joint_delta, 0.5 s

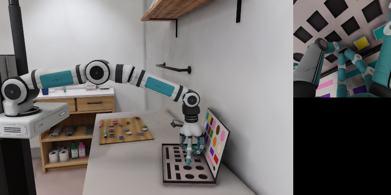R joints -6 72 41 0 63 2, 811 76 30, 7 1 -100, 100 6 7, 11, tips 0 -14 145, 108 -35 133, 8 10 144, -8 10 144, -107 -35 134. Torso joints 664. Base. Camera 717 -851 474, -12 97 -20, 99 12 -2

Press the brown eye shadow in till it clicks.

R500526499500480500502t500500499i496501503m500502501r500502501l500500499 T499 B500500500
